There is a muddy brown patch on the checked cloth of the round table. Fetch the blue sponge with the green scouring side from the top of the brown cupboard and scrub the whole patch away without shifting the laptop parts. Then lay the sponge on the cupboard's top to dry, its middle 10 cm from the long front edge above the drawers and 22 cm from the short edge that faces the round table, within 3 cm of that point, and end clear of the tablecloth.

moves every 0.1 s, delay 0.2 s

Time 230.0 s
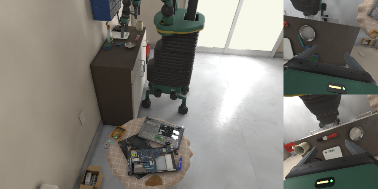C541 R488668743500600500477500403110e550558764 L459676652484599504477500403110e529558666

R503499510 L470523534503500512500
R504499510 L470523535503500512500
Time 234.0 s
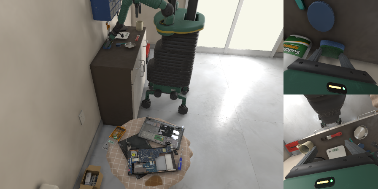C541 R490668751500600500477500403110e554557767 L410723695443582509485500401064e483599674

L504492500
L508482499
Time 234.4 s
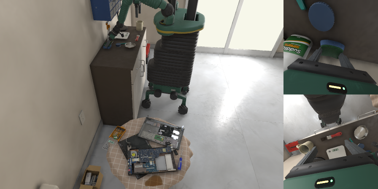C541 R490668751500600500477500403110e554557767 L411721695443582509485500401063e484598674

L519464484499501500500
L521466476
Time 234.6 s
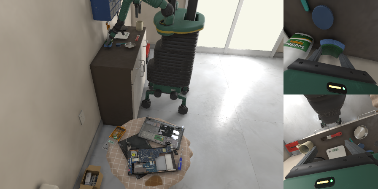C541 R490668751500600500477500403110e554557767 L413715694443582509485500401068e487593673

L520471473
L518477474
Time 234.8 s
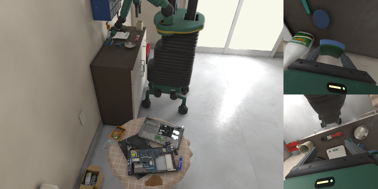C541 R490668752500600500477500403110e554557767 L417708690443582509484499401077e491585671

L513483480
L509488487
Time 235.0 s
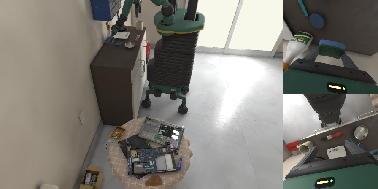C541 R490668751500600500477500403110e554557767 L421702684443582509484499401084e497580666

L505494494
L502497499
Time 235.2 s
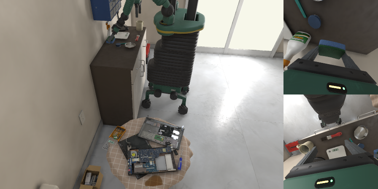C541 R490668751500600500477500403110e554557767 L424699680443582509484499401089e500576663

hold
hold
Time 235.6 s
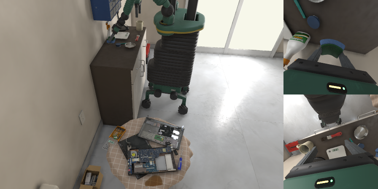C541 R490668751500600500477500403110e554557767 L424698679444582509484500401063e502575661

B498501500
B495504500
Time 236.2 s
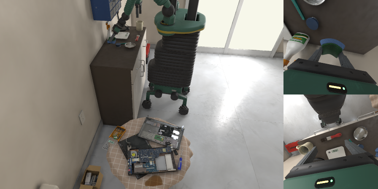C541 R492668749500600500477500403110e556557765 L427699676444582508484499401063e504575659

B471522502
B466525502
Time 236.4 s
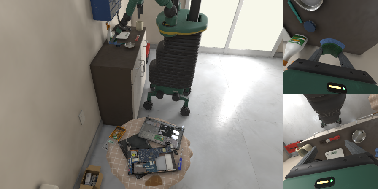C541 R496668744500600500477500403110e560557760 L431698671444582508484499401063e508575655

B462527502
B459530503
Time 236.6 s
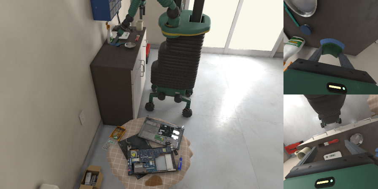C541 R502668737500600500478500403110e565557754 L437698664443582508485499401063e513575648

B455533503
B452535503
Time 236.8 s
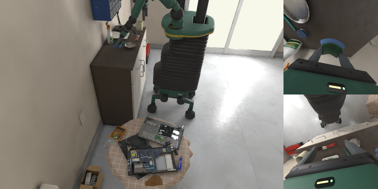C541 R509668729500600500478500402110e571557746 L444698655444582508485499401063e520575640

B449536503
B447538504
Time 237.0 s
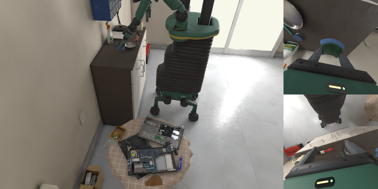C541 R517668719500600500479500402110e579557737 L453698645443582508485499401063e528575631

B446540504
B444541503
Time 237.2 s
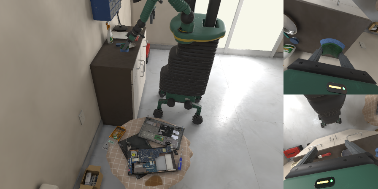C541 R526668707500600500479500402110e588557726 L462698633443582508486499401063e538575620

B443541503
B442542504
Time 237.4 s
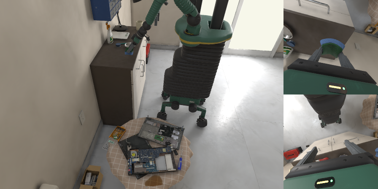C541 R537668695500600500480500402110e598557715 L473698621443582507487499401063e548575608

B442542504
B443542504
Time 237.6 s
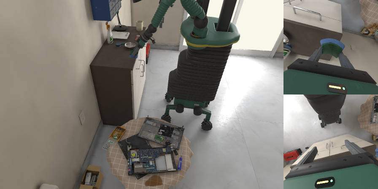C541 R547668683500600500480500402110e608557703 L484698608443582507487499401063e559575596

B444541504
B444541503
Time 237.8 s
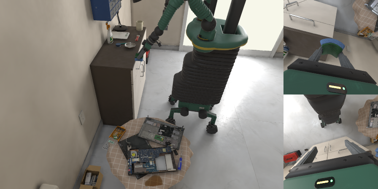C541 R558668670500600500481500402110e619557691 L495698595443582507488500401063e570575584

B445540503
B448538503
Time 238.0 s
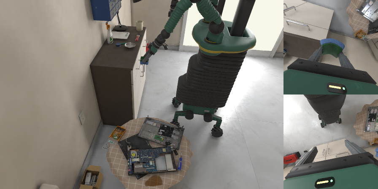C541 R568668658500600500481500402110e629557679 L506698583443582506488500401063e581575572

B451536503
B453534503
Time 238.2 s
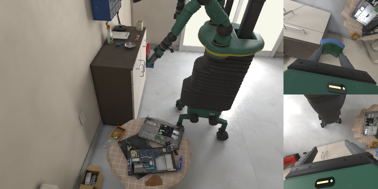C541 R578668647500600500482500402110e639557668 L516698571443582506489500401063e592575560

B456532503
B460529503
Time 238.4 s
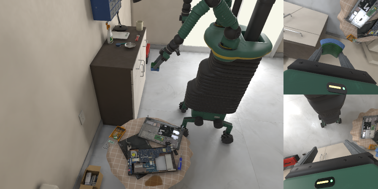C541 R588668636500600500482500402110e648557658 L526698561443582506489500401063e602575550

B463526503
B467524502
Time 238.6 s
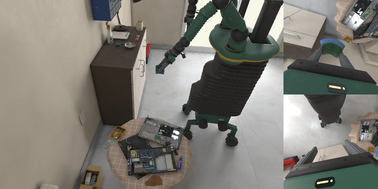C541 R596668628500600500483500402110e657557649 L534698551443582506490500401063e611575541

B472521501
B477517501
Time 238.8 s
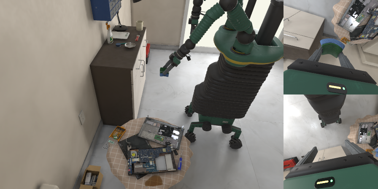C541 R603668620500600500483500401110e664557641 L541698544443582505490500400063e618575533

B481514502
B485511501
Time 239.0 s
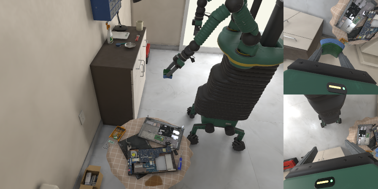C541 R608668615500600500483500401110e669557635 L547698538443582505490500400063e624575527

B490507500
hold
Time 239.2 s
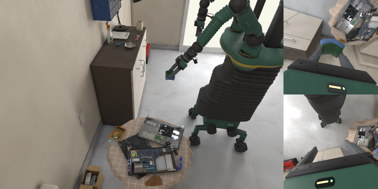C541 R611668611500600500484500401110e673557631 L550698534443582505490500400063e628575523

B499503501
B500508500
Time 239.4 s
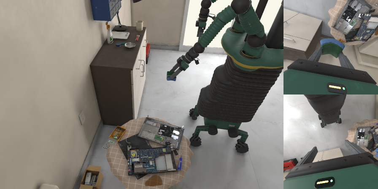C541 R613668609500600500483500401110e675557629 L552698533443582505490500400063e630575521

B500516500
B499525500
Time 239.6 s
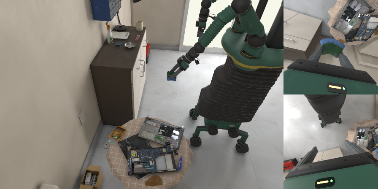C541 R612668609500600500484500401110e675557629 L552698532443582505491499400063e630575521

B498532500
B498539500
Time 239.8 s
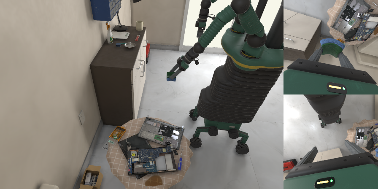C541 R612668607500600499484499401110e675557626 L551698530443582504491499400063e630575517

B498545500
B498550500
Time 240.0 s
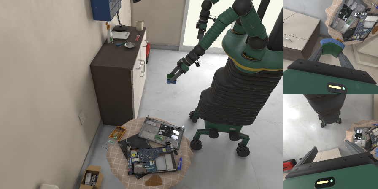C541 R611668598500600500483500401110e674557619 L550698521443582505491499400063e629575510

B497554500
B497559500
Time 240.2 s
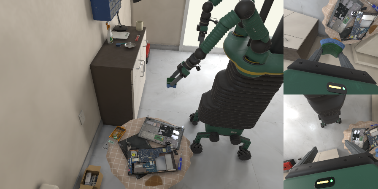C541 R610668587500600500484500401110e673557609 L549698510443582505491499400063e628575500

B497563500
B497566500
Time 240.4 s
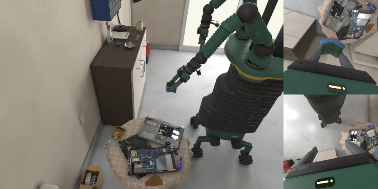C541 R608668574500600500484500401110e671557597 L547698498443582505491499400063e627575488

B497568500
B497569500
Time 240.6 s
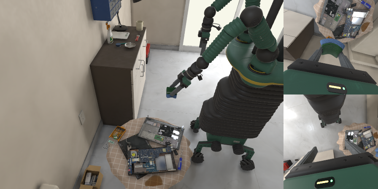C541 R607668560500600500484500401110e670557583 L546698483443582505491499400063e625575474

B497570500
B497569500
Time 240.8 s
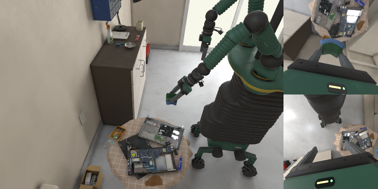C541 R605668545500600500484500401110e668557568 L544698468443582505491499400063e623575459

B496567500
B496564500
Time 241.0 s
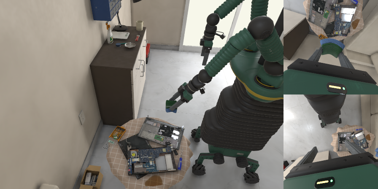C541 R603668529500600500484500401110e666557552 L542698452443582505491499400063e621575443

B497562500
B498558500
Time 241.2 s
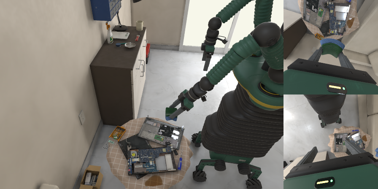C541 R601668513500600500484500401110e665557537 L540699437443582505491500400063e620575428

B498553500
L501498502 B497547500
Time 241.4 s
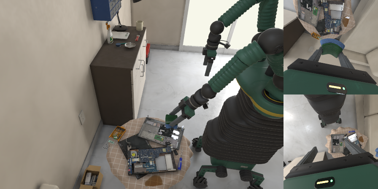C541 R600668500500600500484500401110e663557523 L539698423443582505491500400063e618575415

B498541500
B498535500
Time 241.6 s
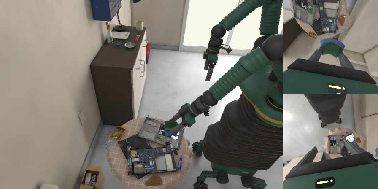C541 R598668488500600501484501401110e662557511 L537699412443582505491500400063e616575403

B499528500
B499520500
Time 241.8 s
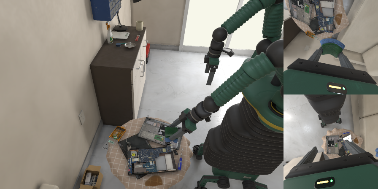C541 R597668480500600501484501401110e661557502 L537699403443582505490500400063e615575393

B499513500
hold
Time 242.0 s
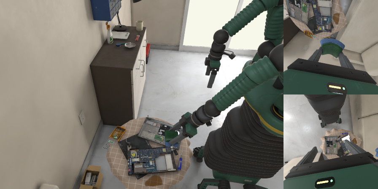C541 R597668474500600501484501401110e660557495 L536699397443582505490500400063e615575387

hold
hold
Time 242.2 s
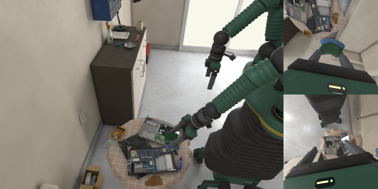C541 R596668472500600501484501401110e660557492 L536699395443582505490500400063e614575384

hold
hold
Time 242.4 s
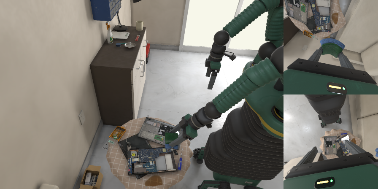C541 R596668472500600500483500401110e660557492 L536698396443582505490500400063e614575384

hold
hold
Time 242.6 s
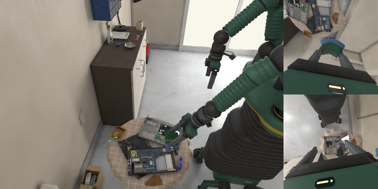C541 R597668473500600500483500401110e660557492 L536698396443582505490499400063e614575384

hold
hold
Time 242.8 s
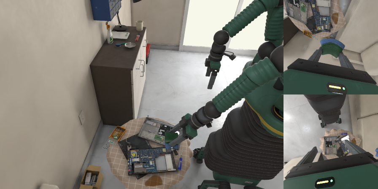C541 R596668472500600500483500401110e659557492 L536698396443582505491499400063e614575383

hold
hold
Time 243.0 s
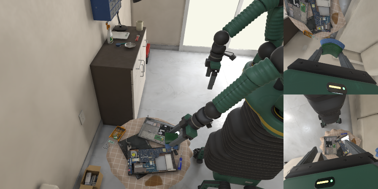C541 R596668472500600500484500401110e659557492 L536699395443582505491500400063e614575383

R501501501 L501500501
R501505501e499507500 L501505500e499507500
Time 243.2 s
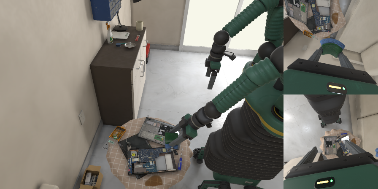C541 R596668472500600500484500401110e659557492 L536698396443582505491500400063e614575383

R501511501e500513500 L501510500e500513500
R502515501e500518500 L501515501e501518501
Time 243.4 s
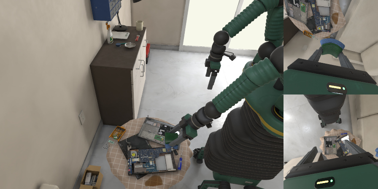C541 R596668472500600500484500401110e659557492 L536699396443582505491499400063e614575383

R501519500e499520500 L501518501e499521500
R501523501e497522499 L501523501e497524499
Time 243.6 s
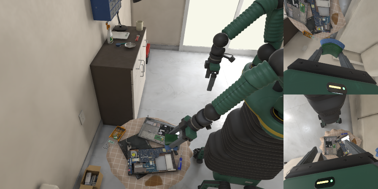C541 R596672472500600500484500401110e659560492 L536702395443582505490500400063e614578383

R501524501e497522499 L501524501e496525499
R501523501e497522499 L501523501e497524499
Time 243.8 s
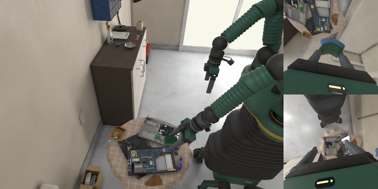C541 R596676472500600500484500401110e659564492 L536707395443582505490499400063e614582383

R501521501e498521500 L501520500e499522500
R502518501e500521500 L502517500e501520501
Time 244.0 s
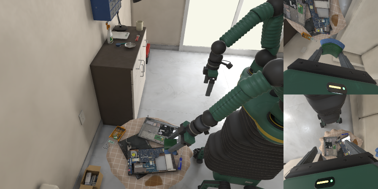C541 R596682472500600500484500401110e659569492 L536713396443582505490500400063e613588383

R502518501e500521500 L502517501e501520501
R502519500e499521500 L501519501e499521500
